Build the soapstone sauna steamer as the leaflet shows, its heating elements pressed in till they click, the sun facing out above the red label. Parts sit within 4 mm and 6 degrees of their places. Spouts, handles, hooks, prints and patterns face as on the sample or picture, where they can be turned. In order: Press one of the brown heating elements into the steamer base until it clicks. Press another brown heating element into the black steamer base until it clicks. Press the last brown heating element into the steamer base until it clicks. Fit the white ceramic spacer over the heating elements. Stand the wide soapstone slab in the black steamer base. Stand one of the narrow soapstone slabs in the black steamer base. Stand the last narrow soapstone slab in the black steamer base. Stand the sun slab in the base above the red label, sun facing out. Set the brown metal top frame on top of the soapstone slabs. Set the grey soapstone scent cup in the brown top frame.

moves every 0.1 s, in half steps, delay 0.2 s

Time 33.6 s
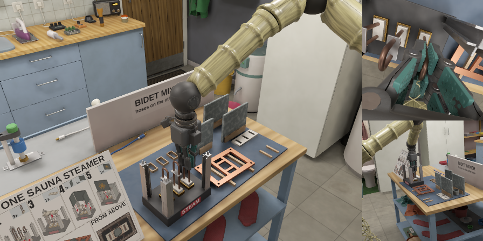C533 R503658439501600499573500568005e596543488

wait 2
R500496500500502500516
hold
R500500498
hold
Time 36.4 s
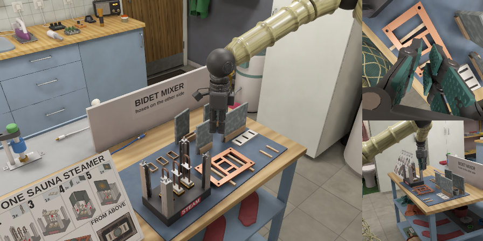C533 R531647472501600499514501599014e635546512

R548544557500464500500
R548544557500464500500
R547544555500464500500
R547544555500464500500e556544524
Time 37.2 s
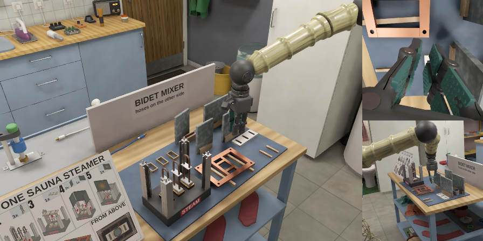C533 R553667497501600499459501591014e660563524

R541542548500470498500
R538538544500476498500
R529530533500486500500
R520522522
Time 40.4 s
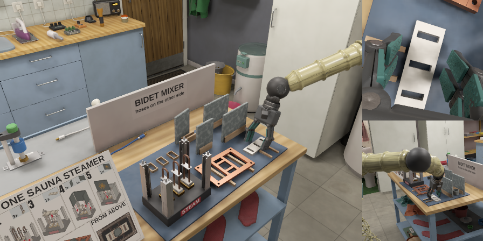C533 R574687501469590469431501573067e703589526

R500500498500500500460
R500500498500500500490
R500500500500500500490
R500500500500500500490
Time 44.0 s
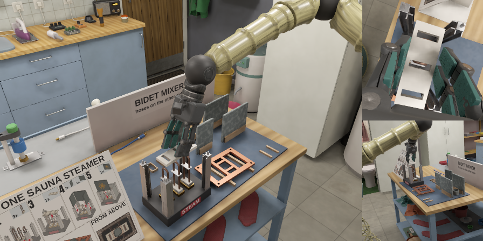C533 R494638430469590469431501573044e613552505

R500500500
hold
R502498502
hold
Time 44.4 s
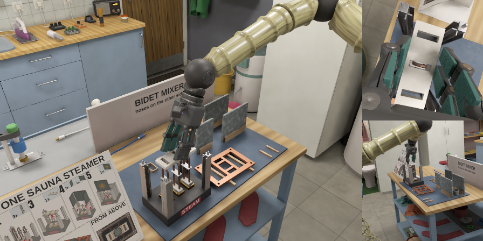C533 R494639430469590469431501573044e612553505

R500506502
R498518504
R498522504
R500518502
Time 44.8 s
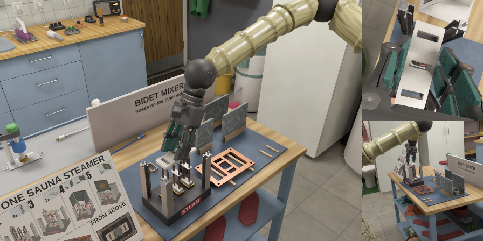C533 R494640431469590469431501573044e612553505

R500514500
R500514500
R500516500
R500516500
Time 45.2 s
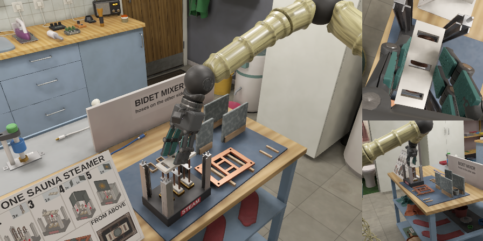C533 R494645431469590469431501573044e611555506

R500520500
R500528500
R500530500
R500526500
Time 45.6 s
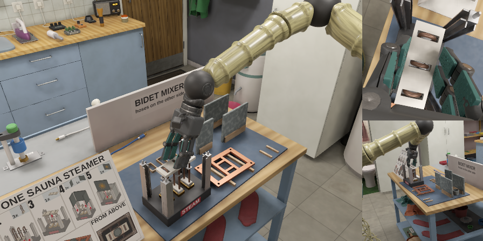C533 R494649431469590469431501573044e610557506

R500520498
R500516498
R500512500
hold
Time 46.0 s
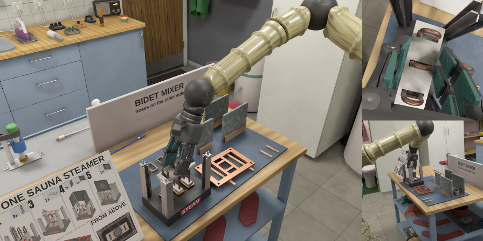C533 R494655431469590469431501573044e608560506

hold
hold
R500502500500500500515
R500500500
hold
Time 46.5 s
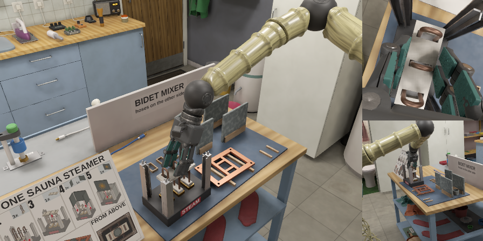C533 R494656431469590469431501573044e608560506

hold
hold
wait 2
R500482498
R500464498
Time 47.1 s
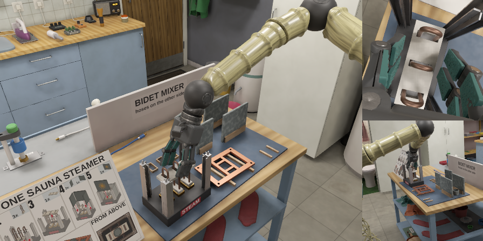C533 R494656431469590469431501573059e608560506

R502446500
R502436504
R506438517
R513446533500500500475
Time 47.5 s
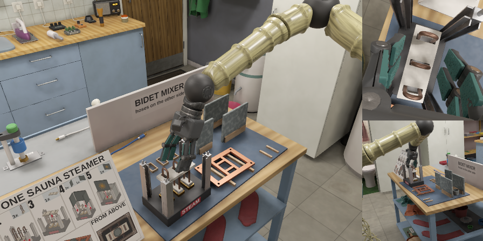C533 R494649431469590469431501573059e610557506

R520458558
R528468579
R533482590
R535490594
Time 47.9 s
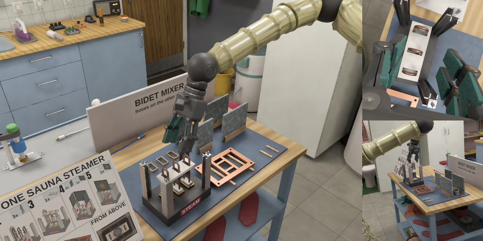C533 R497637439469590469432501573047e618554509

R534498596
R534502598502502498500
R534506598
R532508596
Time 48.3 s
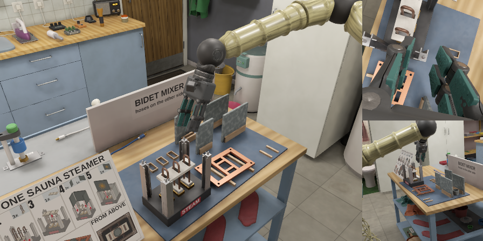C533 R504634457468590469431501573034e634559517

R534510596
R534512596
R534516598
R534516596
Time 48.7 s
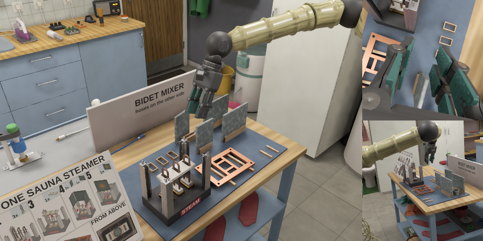C533 R513636481469590470432501573034e647564522

R534516596
R533518594
R533520594
R533520594
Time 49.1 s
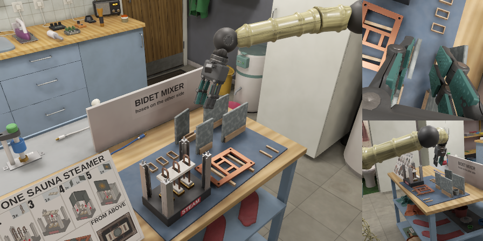C533 R521639503469590470432501573034e658570526

R535520594502502498500
R533522594
R530520583
R525518571502500500500
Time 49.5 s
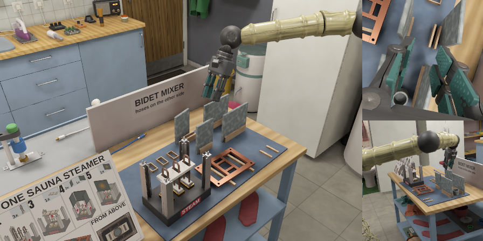C533 R529644524469590470432501574034e665575527

R519512554
R512508535
R506504517
hold
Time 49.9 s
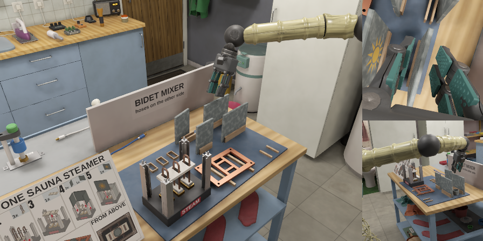C533 R535648540469590471432501574034e669579528

hold
hold
R498498498
hold
R498498498
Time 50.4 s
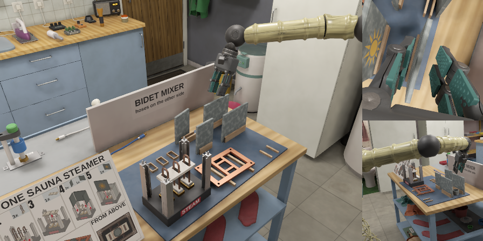C533 R536649543469591471433500574034e669579528

R498498498
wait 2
R500510498
R500524498
R500538498
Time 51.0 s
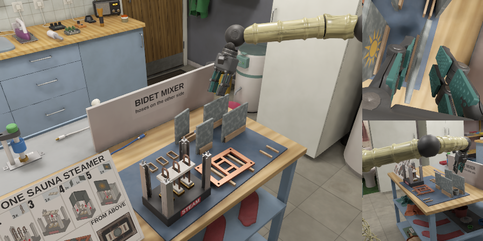C533 R536649542469591471433500574034e669579528

R500544498
R500542498
R500536498
R500528498
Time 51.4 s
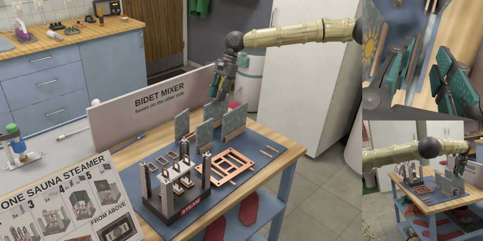C533 R536656542469591471433501574034e668582529

R500520498
R498508500
hold
R500498498
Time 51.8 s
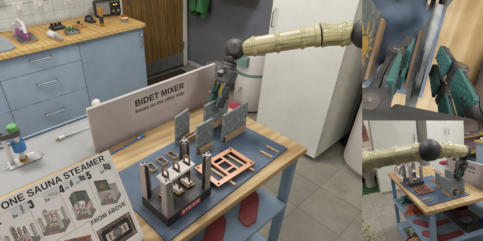C533 R536663542469591471433501574034e668585529

R500498498500500500466
hold
hold
hold
